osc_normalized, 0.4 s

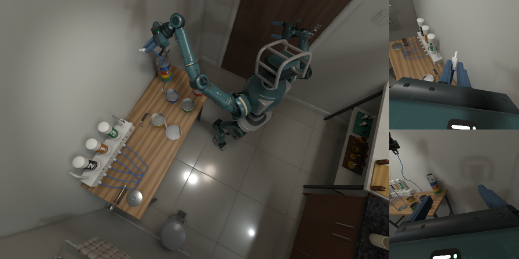R 344 -364 384, 76 65 -7, 65 -76 -1, 110. L 513 531 598, 20 82 -54, 97 -24 0, 14. Base. Camera -154 758 1375, 21 -21 -95, -59 -81 5

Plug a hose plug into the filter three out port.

[0.000, 0.000, 0.000, 0.000, 0.000, 0.000, -1.00, 0.000, 0.000, 0.000, 0.000, 0.000, 0.000, 1.00, 0.000, 0.000, 0.000]
